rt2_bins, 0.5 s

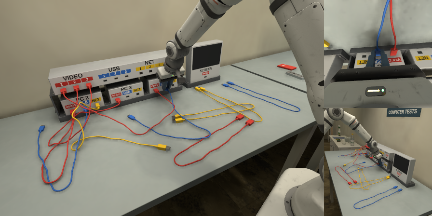R 704 -130 55, 45 -13 -88, 27 96 0, 15. Camera 141 381 412, 65 -55 -53, -67 -74 -5

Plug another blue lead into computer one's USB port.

0 128 128 128 128 129 128 255
